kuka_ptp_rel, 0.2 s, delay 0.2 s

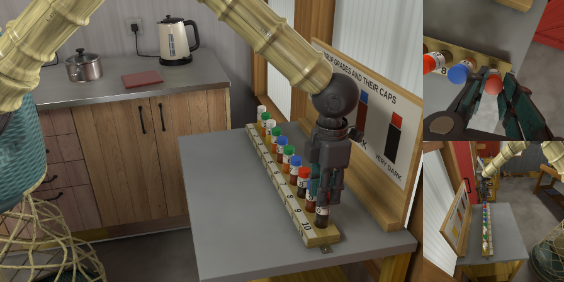R joints 137 23 -36 86 12 -48 -26, 662 -734 981, -1 0 -100, -39 -92 0, 26. Torso joints 637. Base. Camera 126 -1179 1497, 44 76 -49, 84 -53 -7

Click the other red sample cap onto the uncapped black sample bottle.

PTP_REL {A1 -0.33, A2 0.20, A3 0.19, A4 -0.03, A5 0.03, A6 0.31, A7 -0.02}
GRIP(0.0)
